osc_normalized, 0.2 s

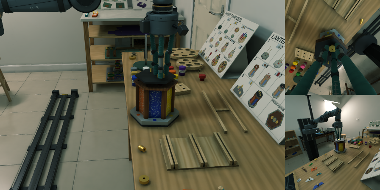R 719 132 1010, 1 0 -100, -20 -98 0, 25. Base. Camera 569 -766 1360, 9 90 -43, 100 -10 0

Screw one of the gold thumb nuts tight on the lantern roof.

[-0.007, -0.004, 0.000, -0.004, 0.003, 0.643, 0.38, 0.000, 0.000, 0.000]
